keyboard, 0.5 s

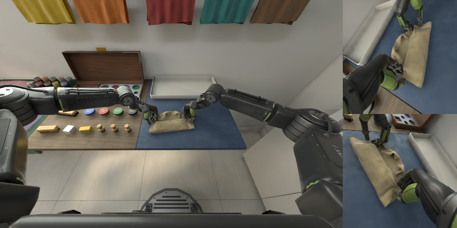R 100 506 405, 0 98 -21, -62 16 77, 16, tips 15 31 124, 21 62 125, 4 62 125, -12 62 122, -28 65 109. L -107 508 387, -1 98 -21, -67 -16 -73, 16, tips 15 -31 124, 21 -62 125, 4 -62 124, -13 -62 122, -28 -64 109. Base. Head 0 49. Camera 1324, 0 75 66, 100 0 0

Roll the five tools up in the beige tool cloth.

R> d5 r7 w4 i1 q1 z8 thumb 0 -3 0 index 0 4 0 middle 0 5 0 ring 0 4 0 little 0 4 0 L> a5 r7 w5 i1 e1 z11 thumb 0 4 0 index 0 -3 0 middle 0 -7 1 ring 0 -4 0 little 0 -4 0
